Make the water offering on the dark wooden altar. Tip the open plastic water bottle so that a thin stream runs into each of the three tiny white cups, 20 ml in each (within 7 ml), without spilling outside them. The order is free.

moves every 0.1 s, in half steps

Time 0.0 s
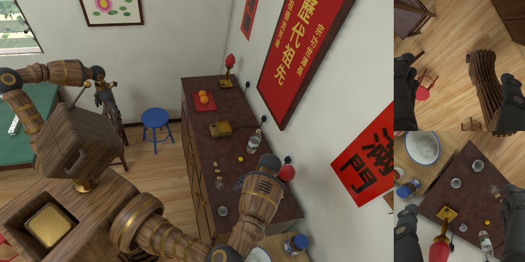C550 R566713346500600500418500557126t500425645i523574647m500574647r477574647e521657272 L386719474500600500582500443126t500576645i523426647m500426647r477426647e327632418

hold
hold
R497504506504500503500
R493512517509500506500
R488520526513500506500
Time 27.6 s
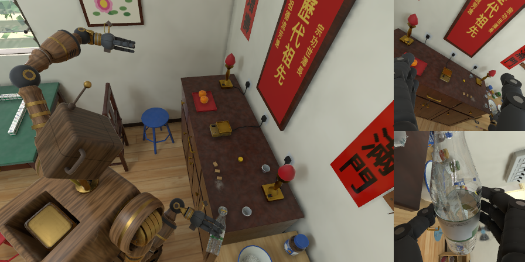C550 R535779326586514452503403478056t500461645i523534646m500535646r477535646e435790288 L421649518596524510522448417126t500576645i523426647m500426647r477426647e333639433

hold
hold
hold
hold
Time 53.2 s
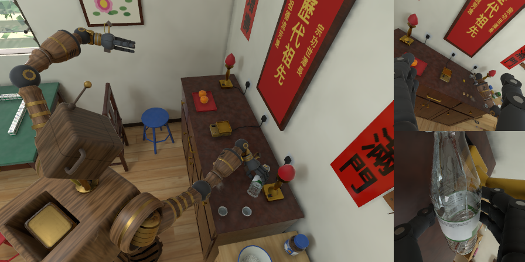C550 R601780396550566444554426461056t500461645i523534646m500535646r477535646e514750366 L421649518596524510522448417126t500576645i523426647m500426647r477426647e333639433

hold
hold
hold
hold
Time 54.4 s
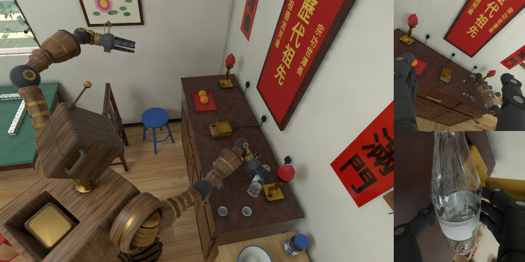C550 R601780396550566443554426461056t500461645i523534646m500535646r477535646e514750366 L421649518596524510522448417126t500576645i523426647m500426647r477426647e333639433

hold
hold
hold
hold
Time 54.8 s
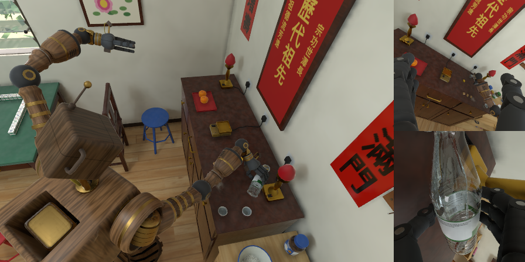C550 R601780396550566443554426461056t500461645i523534646m500535646r477535646e514750366 L421649518596524510522448417126t500576645i523426647m500426647r477426647e333639433

hold
hold
hold
hold
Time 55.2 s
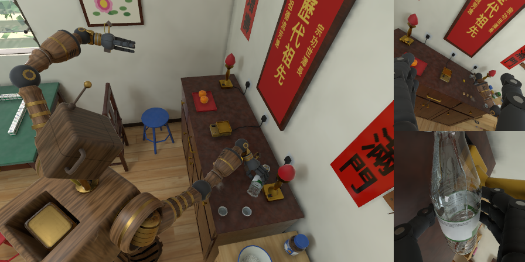C550 R601780396550566443554426461056t500461645i523534646m500535646r477535646e514750366 L421649518596524510522448417126t500576645i523426647m500426647r477426647e333639433

R500498500505500497500
R498500500509500493500
R498500498511500492500
R500500500514500490500
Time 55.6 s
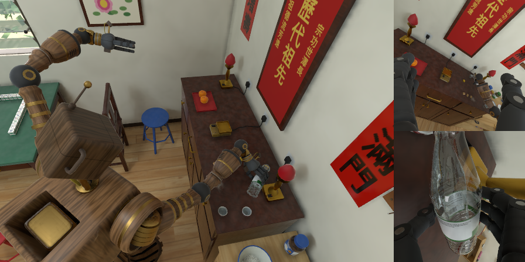C550 R601780396552567447551426457056t500461645i523534646m500535646r477535646e513754364 L421649518596524510522448417126t500576645i523426647m500426647r477426647e333639433

R502498502511500492500
R500498502509500495500
R500496502505500497500
hold
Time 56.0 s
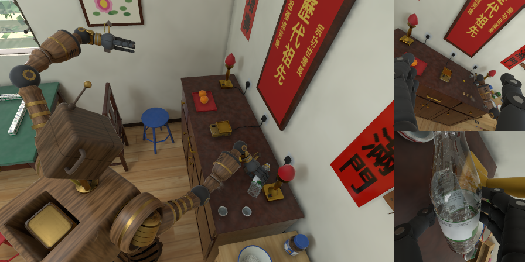C550 R602780397556568452547427451056t500461645i523534646m500535646r477535646e513756362 L421649518596524510522448417126t500576645i523426647m500426647r477426647e333639433

R498498500
hold
hold
hold
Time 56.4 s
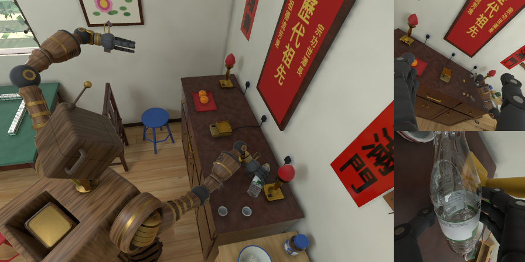C550 R602780397556568452547427451056t500461645i523534646m500535646r477535646e513757362 L421649518596524510522448417126t500576645i523426647m500426647r477426647e333639433

hold
R496496497502500498500
R492492499505498497500
R495486507509496495500
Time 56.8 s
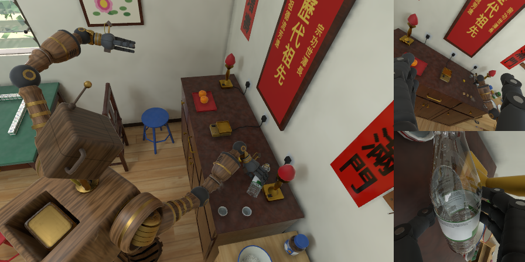C550 R601779397557568454547427450056t500461645i523534646m500535646r477535646e512758361 L421649518596524510522448417126t500576645i523426647m500426647r477426647e333639433

R497480520511496492500
R499474530516494488500
R500470538520492487500
R499468542525492486500
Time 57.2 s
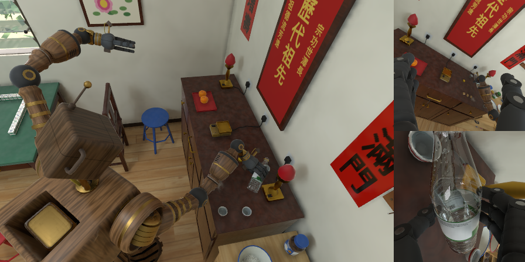C550 R601775403564568465544430443056t500461645i523534646m500535646r477535646e510760361 L421649518596524510522448417126t500576645i523426647m500426647r477426647e333639433

R499466546527490484500
R500468549527490484500
R500470549529488484500
R500472551531488485500
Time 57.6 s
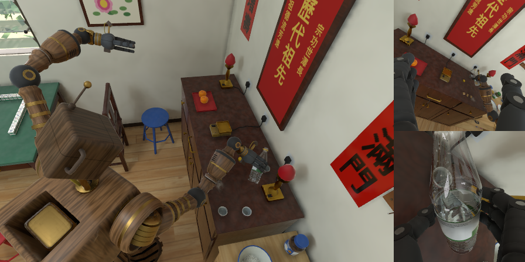C550 R601768415574565485540438432056t500461645i523534646m500535646r477535646e508762361 L421649518596524510522448417126t500576645i523426647m500426647r477426647e333639433

R500474551531490485500
R500476549531490485500
R500478549531488487500
R500482551531488487500
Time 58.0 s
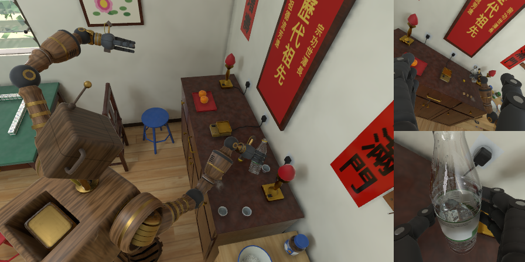C550 R602763427581558506540452422056t500461645i523534646m500535646r477535646e506764361 L421649518596524510522448417126t500576645i523426647m500426647r477426647e333639433

R500482551531488487500
R500486551532490489500
R500488551532490489500
R500490549532488489500
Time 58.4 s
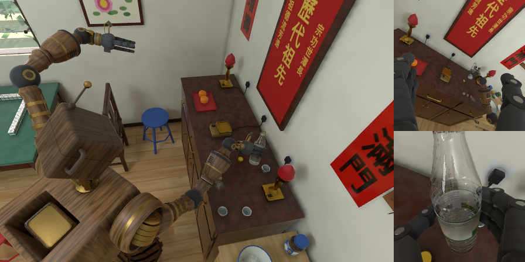C550 R602760439585546526543468416056t500461645i523534646m500535646r477535646e504766361 L421649518596524510522448417126t500576645i523426647m500426647r477426647e333639433

R500492549532488489500
R502496549532488491500
R500500549532488491500
R501504545532490493500
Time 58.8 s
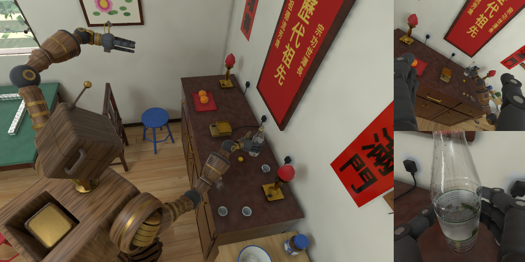C550 R603759451585531543549486414056t500461645i523534646m500535646r477535646e503766361 L421649518596524510522448417126t500576645i523426647m500426647r477426647e333639433

R500512540527492494500
R501520533521492495500
R500528522517494497500
R500532512511496498500
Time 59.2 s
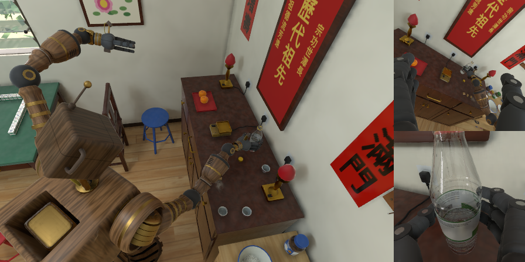C550 R603763458583520552553499415056t500461645i523534646m500535646r477535646e502766361 L421649518596524510522448417126t500576645i523426647m500426647r477426647e333639433

R497532506504498499500
R498526502
R498518500
R498510498
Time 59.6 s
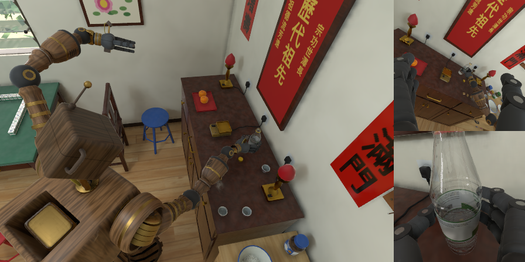C550 R603770459583518553554500416056t500461645i523534646m500535646r477535646e502767361 L421649518596524510522448417126t500576645i523426647m500426647r477426647e333639433

R500504498
R500500500
hold
hold
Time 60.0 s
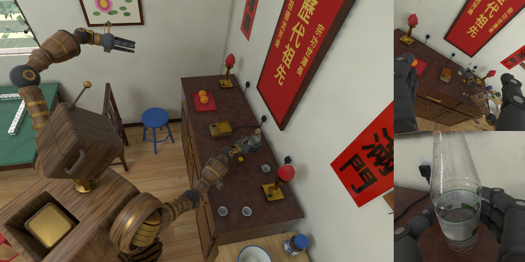C550 R603771459583518553554500416056t500461645i523534646m500535646r477535646e502767361 L421649518596524510522448417126t500576645i523426647m500426647r477426647e333639433

Rt500516497i500492499m500491499r500492499
Rt500505500i500497500m500497500r500497500
Rt500499500i500501500m500501500r500501500
Rt500498500i500502500m500502500r500502500
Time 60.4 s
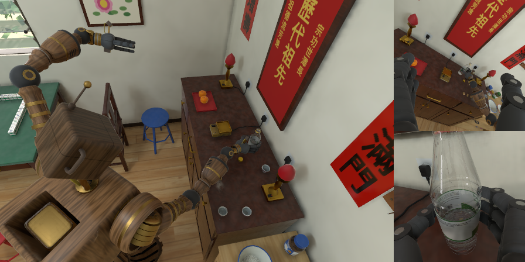C550 R603771459583519553554500416059t500460645i523535647m500536647r477536647e502767361 L421649518596524510522448417126t500576645i523426647m500426647r477426647e333639433

Rt500497500i500503500m500503500r500503500
Rt500496500i500504500m500504500r500504500
Rt500490500i500512500m500510500r500510500
Rt500493500i500510500
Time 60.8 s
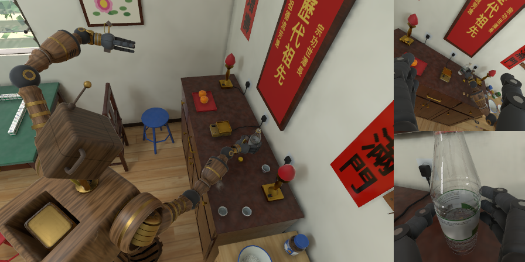C550 R603771459583519553554500416068t500455645i523540647m500541647r477541647e502767361 L421649518596524510522448417126t500576645i523426647m500426647r477426647e333639433

Rr500507500
Rm500503500
R498500498t500497500i500504500m500504500r500504500
R495498495t500489500i500512500m500512500r500512500
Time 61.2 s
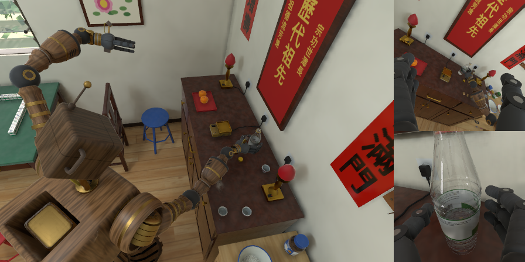C550 R603771459583519553554500416080t500450645i523548647m500548647r477548647e502767361 L421649518596524510522448417126t500576645i523426647m500426647r477426647e333639433

R487496492t500480500i500515500m500515500r500515500
R476494484t500478501i500522500m500522500r500522500
R467492478t500485501
R458486473t500493500
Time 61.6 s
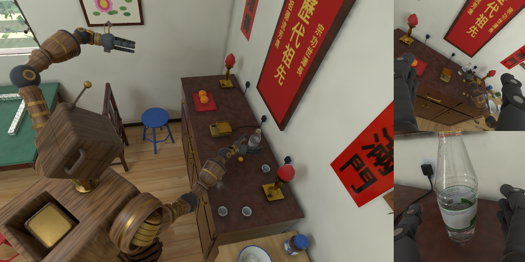C550 R598770456583519553554500416124t500429646i523571647m500571647r477571647e498772358 L421649518596524510522448417126t500576645i523426647m500426647r477426647e333639433

R451480468t500494499i500503500m500503500r500503500
R443472462t500497499i500501500r500501500
R439464462t500498499
R443462464
